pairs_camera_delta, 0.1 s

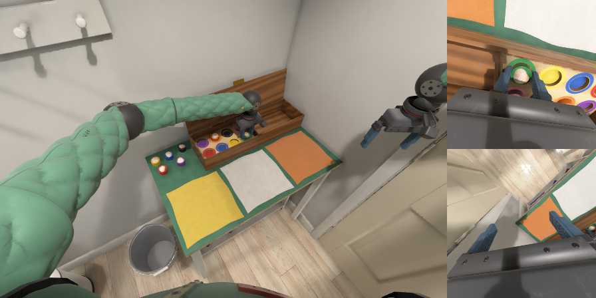R 494 -15 617, 0 64 77, -100 -3 2, 110. L 116 -70 1015, 0 64 77, -87 38 -32, 41. Base. Head 2 50. Camera 812, 0 -64 -77

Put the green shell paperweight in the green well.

R: position x=+0 y=+0 z=+0 | L: position x=+0 y=+0 z=+0 grip=+15 | base forward=+0 left=+0 turn_left=+0.0
